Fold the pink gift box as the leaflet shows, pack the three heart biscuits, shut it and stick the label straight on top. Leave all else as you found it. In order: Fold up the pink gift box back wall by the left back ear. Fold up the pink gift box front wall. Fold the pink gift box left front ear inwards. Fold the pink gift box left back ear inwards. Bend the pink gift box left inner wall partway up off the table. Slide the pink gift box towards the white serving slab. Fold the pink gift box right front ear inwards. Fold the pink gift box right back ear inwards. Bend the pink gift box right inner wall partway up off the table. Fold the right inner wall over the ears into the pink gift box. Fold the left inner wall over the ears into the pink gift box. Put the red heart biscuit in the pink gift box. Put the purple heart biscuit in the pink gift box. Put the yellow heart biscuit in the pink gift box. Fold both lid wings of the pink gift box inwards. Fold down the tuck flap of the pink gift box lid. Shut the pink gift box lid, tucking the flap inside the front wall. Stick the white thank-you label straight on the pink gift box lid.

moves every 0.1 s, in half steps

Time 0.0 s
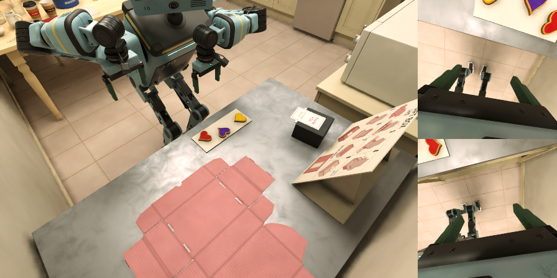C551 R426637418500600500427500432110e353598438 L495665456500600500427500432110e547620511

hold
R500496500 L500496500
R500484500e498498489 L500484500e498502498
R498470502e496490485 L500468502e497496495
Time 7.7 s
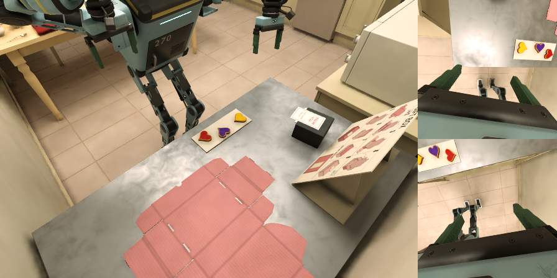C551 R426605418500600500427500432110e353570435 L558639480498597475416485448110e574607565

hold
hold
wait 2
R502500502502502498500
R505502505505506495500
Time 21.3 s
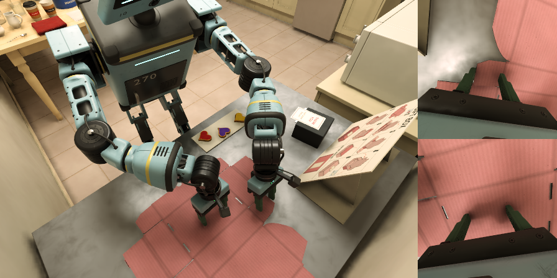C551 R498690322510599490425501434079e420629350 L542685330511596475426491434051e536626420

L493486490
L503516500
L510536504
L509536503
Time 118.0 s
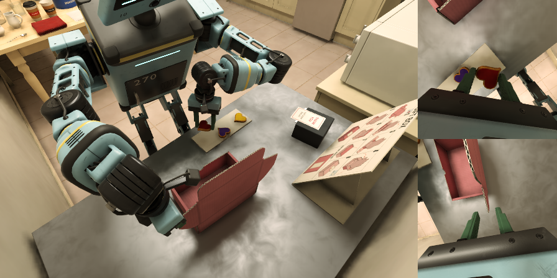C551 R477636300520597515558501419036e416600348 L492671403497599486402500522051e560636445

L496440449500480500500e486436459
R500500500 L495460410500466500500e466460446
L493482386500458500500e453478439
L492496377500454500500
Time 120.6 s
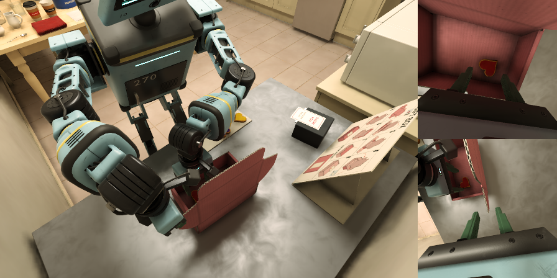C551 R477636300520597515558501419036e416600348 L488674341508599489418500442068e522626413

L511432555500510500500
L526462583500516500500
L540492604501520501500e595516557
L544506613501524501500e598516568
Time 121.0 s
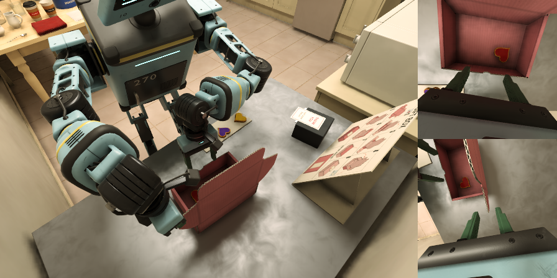C551 R477636300520597515558501419036e416600348 L493665358507599487412500452075e538626421

L544506616500524500500e595494574
L544508619501524499500e590488580
L544504619503524500500
L544506619503524500500
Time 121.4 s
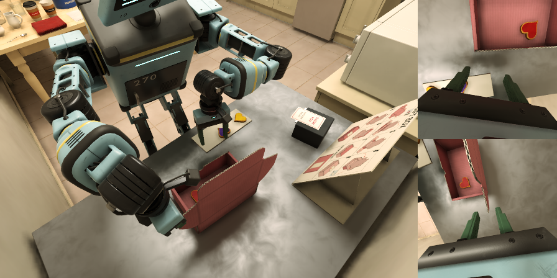C551 R477637300520597515558501419036e416600348 L502665384505599486405500469075e558625439

L544508619503524500500
L543516612503524500500
L537526601501522501500
L522544565501514501500
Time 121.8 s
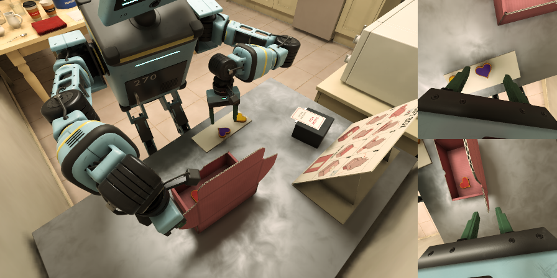C551 R477636300520597515558501419036e416600348 L511668408502599485401500486075e570628461

L509554525e508520535
L502540504
hold
L500502500
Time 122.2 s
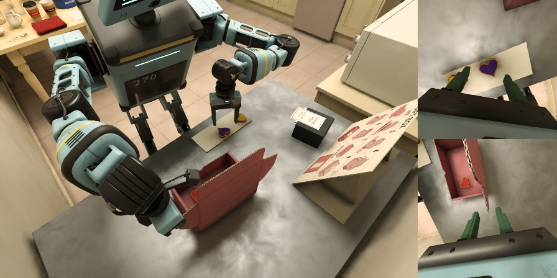C551 R477637300520597515558501419036e416600348 L512676411502599486401500488075e571631466

hold
L500502500
L497518500
L496536502
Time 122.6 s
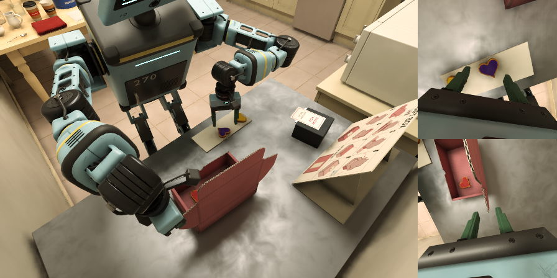C551 R477636300520597515558501419036e416600348 L512679412502599486401500488075e571632466

L496542504
L497540503
L499534501
L499528499
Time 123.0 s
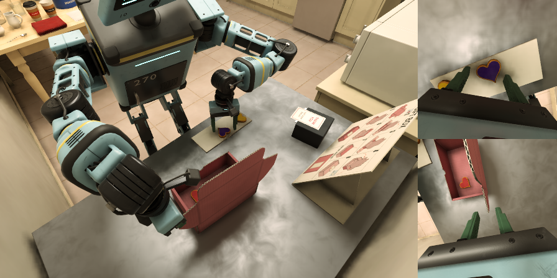C551 R477636300520597515558501419036e416600348 L511687412502599486401500488075e570637467

L499518499
L500506500
hold
L501500501500500500497
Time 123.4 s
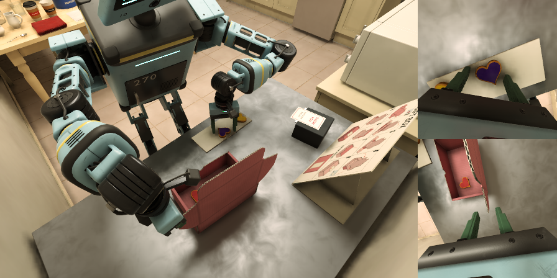C551 R477636300520597515558501419036e416600348 L511689412502599486401500488075e570638467

L500500500
L500500500500500500497
hold
L500500500500500500497
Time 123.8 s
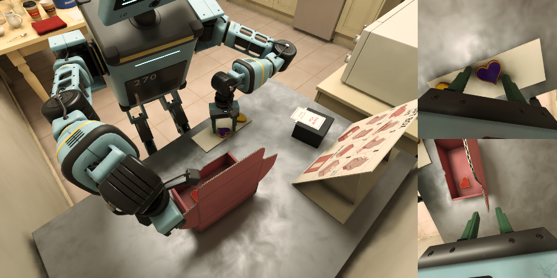C551 R477636300520597515558501419036e416600348 L511689412502599486401500488067e570638467

hold
L500500500500500500497
hold
L500500500500500500497
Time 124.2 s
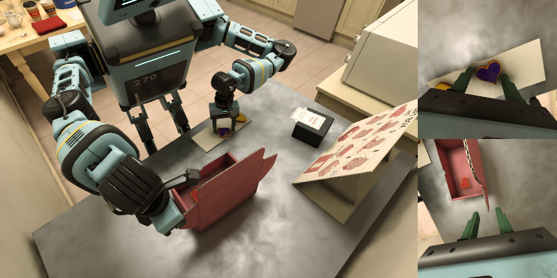C551 R477636300520597515558501419036e416600348 L511689412502599486401500488061e570638467

hold
L500500500500500500497
hold
L500500500500500500497
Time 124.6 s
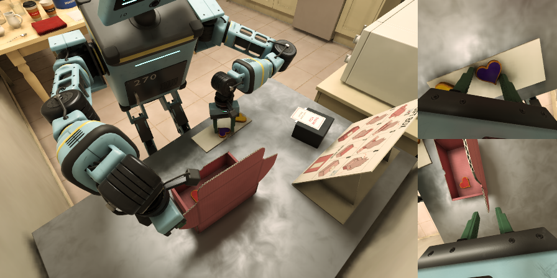C551 R477636300520597515558501419036e416600348 L511689412502599486401500488055e570638467

hold
L500500500500500500497
hold
L500500500500500500497
hold
L500498500
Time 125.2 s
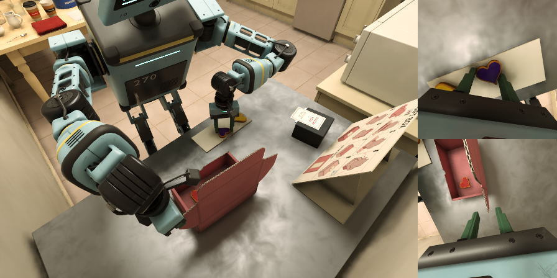C551 R477636300520597515558501419036e416600348 L511689412502599486401500488051e570638467

L500478500
L500456500
L500446500
L500446500e504466490
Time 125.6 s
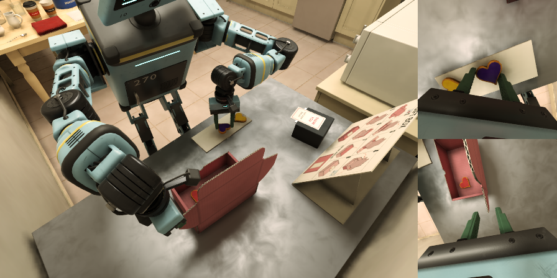C551 R477636300520597515558501419036e416600348 L511681412502599486401500488051e570634466

L500464500
hold
hold
L500500500
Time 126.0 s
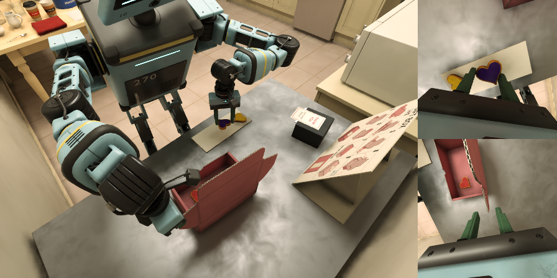C551 R477637300520597515558501419036e416600348 L511676412502599486401500488051e571631465

L500496500
L500468497
L500436492500498500500
L497438456500492500500
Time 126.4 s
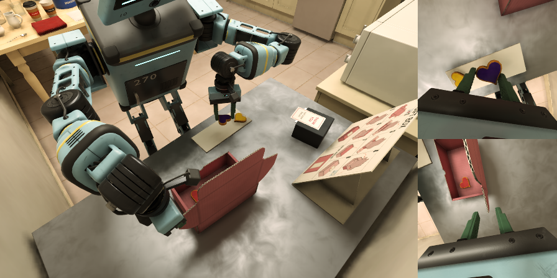C551 R477636300520597515558501419036e416600348 L511667410502599486401500487051e571628464

L494458417500484500500
L491480390501480501500
L491494381500478500500
L491500379499476499500e450490419
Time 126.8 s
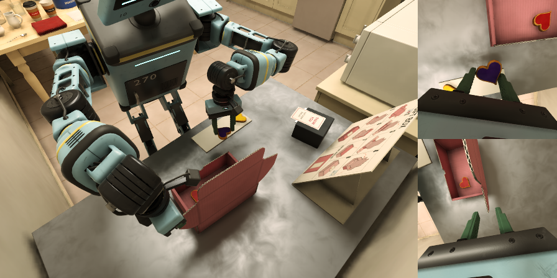C551 R477637300520597515558501419036e416600348 L510664386504599487404500471051e563625447

L491500379499476499500e446484421
L491500379500478500500
L492500377500478500500
L494500381499478499500
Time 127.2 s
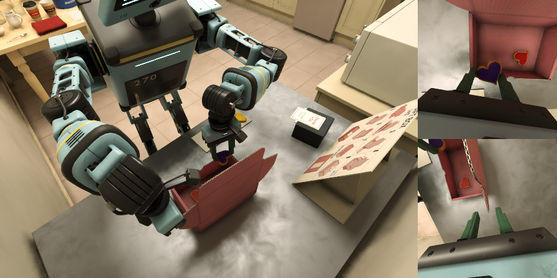C551 R477636300520597515558501419036e416600348 L508663359506599489411500455051e549622429

L494502387497478500500
L494520398497480500500
L493544414497484497500
L497566445497490497500
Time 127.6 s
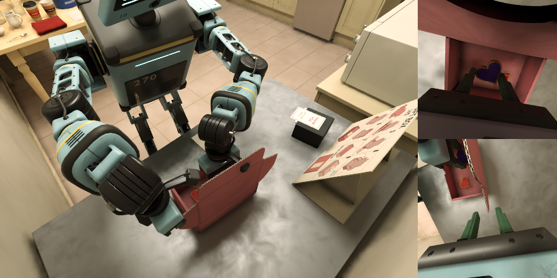C551 R477636300520597515558501419036e416600348 L506670339508599490418501443051e531621416

L501580476e476532494
L503582494e493534502
L501572499
L500556500
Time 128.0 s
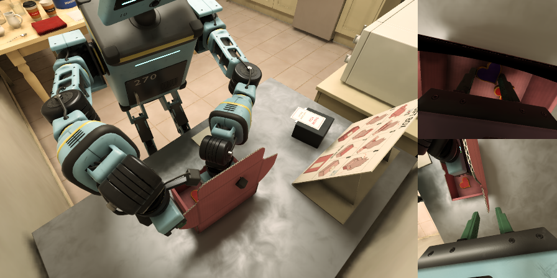C551 R477637300520597515558501419036e416600348 L507686337508599489418501443051e527629416

L500538500500500500513
L500524500
hold
hold
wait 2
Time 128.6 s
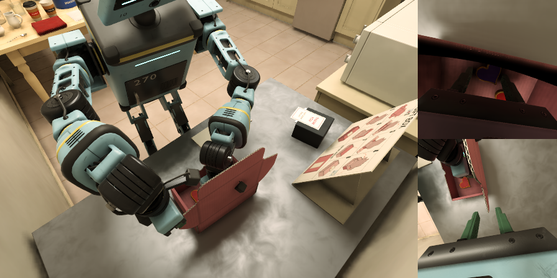C551 R477636300520597515558501419036e416600348 L507690337508599489418501443064e526631416

L499470504
L496438507
L495418509
L493414516500500500511e520456502
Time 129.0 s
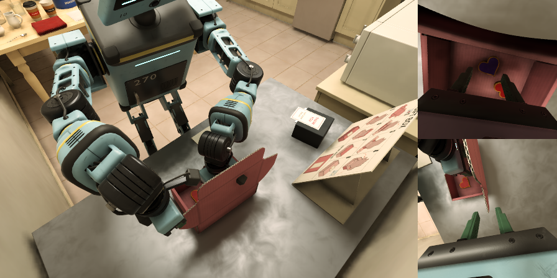C551 R477636300520597515558501419036e416600348 L506679338508599489418500443064e529627416

L501420537501508501500
L512434563503516500500
L524462591504524501500
L533492614507530501500
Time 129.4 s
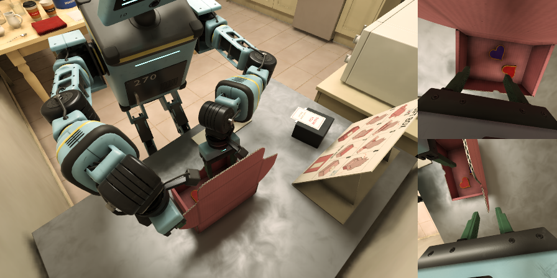C551 R477636300520597515558501419036e416600348 L508665351507599489412501452075e542621423

L537506623507534501500e591512581
L537506626507534501500
L537504626507534501500
L537506626509536503500
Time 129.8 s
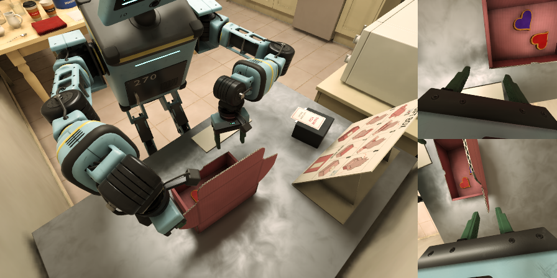C551 R477636300520597515558501419036e416600348 L516665379504600492403502476075e560624442

L539506625509536503500
L539506625507534501500e551498606
L537506626507534501500
L536506625507534501500
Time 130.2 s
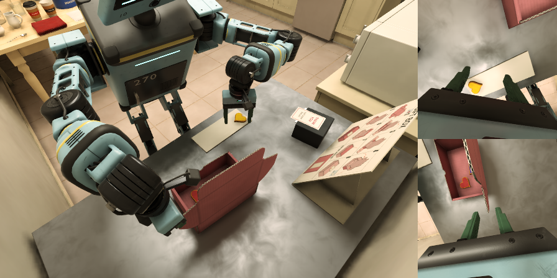C551 R477636300520597515558501419036e416600348 L524666406501600495400502502075e572624466

L533516617507532501500
L530528602507530501500
L520546563507518501500
L508554524503506500500
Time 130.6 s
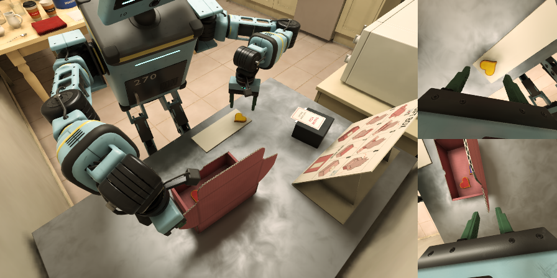C551 R477636300520597515558501419036e416600348 L530672427500600499402500522075e576625488

L502538504
hold
hold
hold
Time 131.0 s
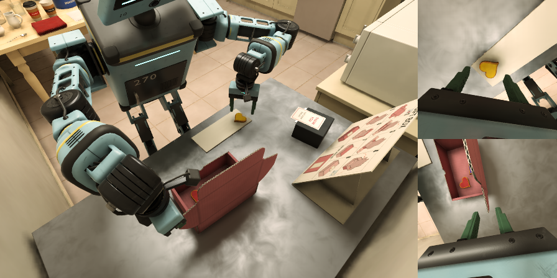C551 R477636300520597515558501419036e416600348 L530677428500600500403501523075e575627489

L499520501
L496538504
L497542506
L499540501e500508506
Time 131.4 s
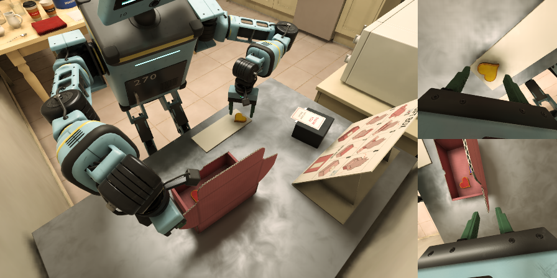C551 R477636300520597515558501419036e416600348 L530683429500600500403500523075e575630490

L500536500
L500528500
L500516500
L500504500
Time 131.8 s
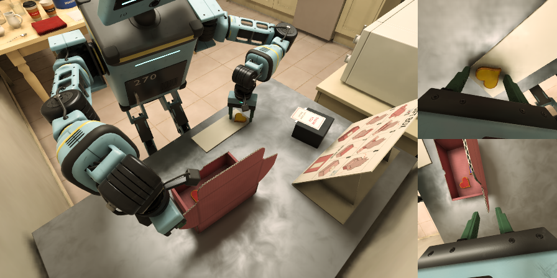C551 R477636300520597515558501419036e416600348 L530689429501600500403501523075e575631490

hold
L500500500500500500497
L500500500
L500500500501500501497
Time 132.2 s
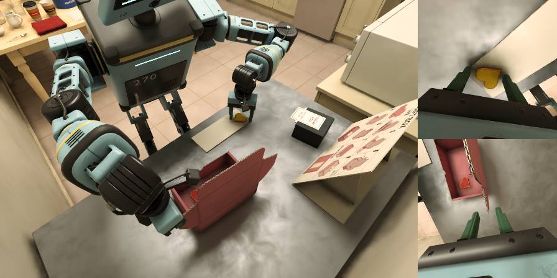C551 R477636300520597515558501419036e416600348 L530689429501600500403501523072e575631490

hold
L500500500500500500497
hold
L500500500500500500497
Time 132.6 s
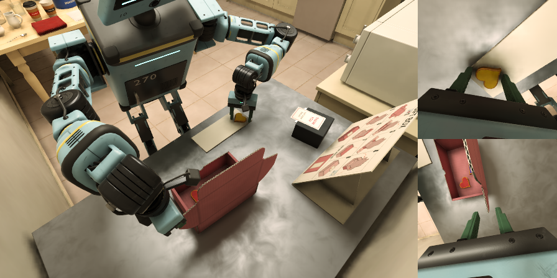C551 R477636300520597515558501419036e416600348 L530689429500600500403500523066e575631490

hold
L500500500500500500497
hold
L500500500500500500497
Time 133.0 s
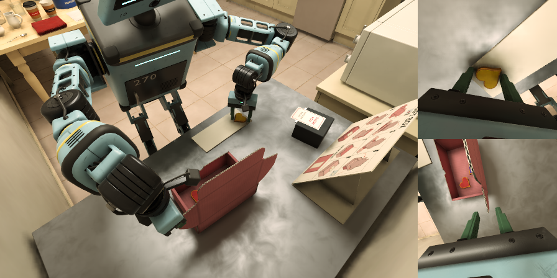C551 R477636300520597515558501419036e416600348 L530689429500600500403500523060e575631490

hold
L500500500500500500497
hold
L500500500500500500497
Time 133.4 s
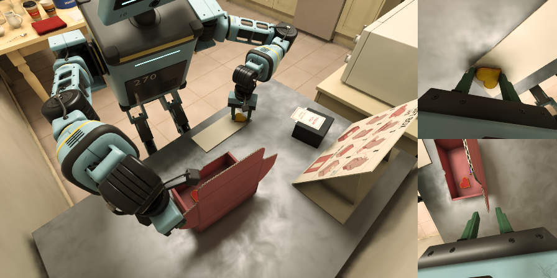C551 R477636300520597515558501419036e416600348 L530689429500600500403500523054e575631490

hold
L500500500500500500497
hold
L500496500
L500476500
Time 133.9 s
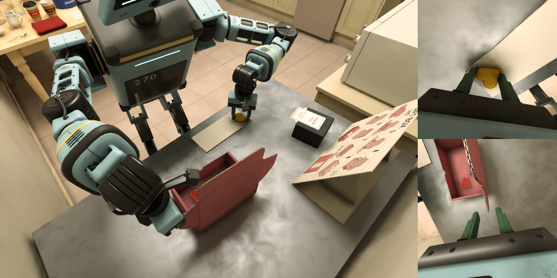C551 R477636300520597515558501419036e416600348 L529688429500600500403500523051e575631490

L500456500
L500444500
L500446500
L500466500
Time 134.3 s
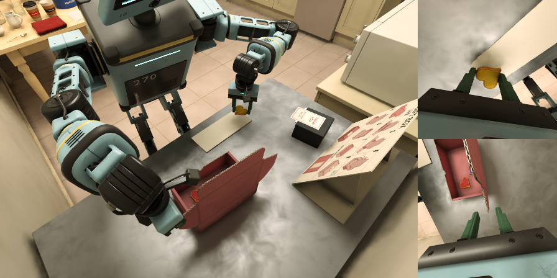C551 R477636300520597515558501419036e416600348 L530677429500600500403500523051e575627490

hold
hold
hold
L499464499
L497432489500498500500
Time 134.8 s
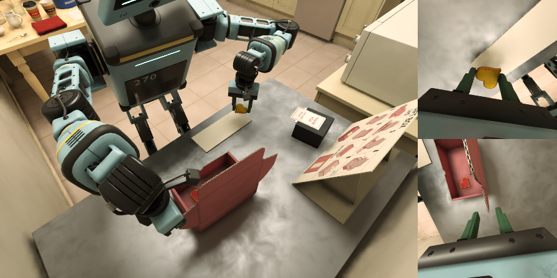C551 R477637300520597515558501419036e416600348 L529673429500600500403500523051e576626489

L489436454500486500500
L478460416500472500500e490486400
L472480390500464500500
L470494381500462500500
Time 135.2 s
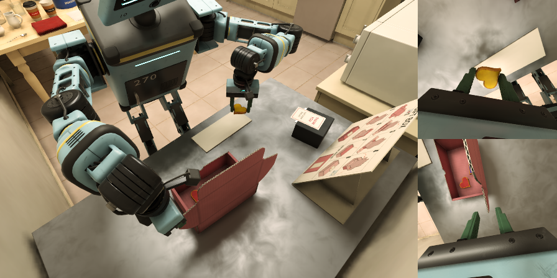C551 R477637300520597515558501419036e416600348 L525663412500600500400500504051e574623470

L468500379500460500500
L470500381500460500500
L470500381499460499500
L468502379499460499500
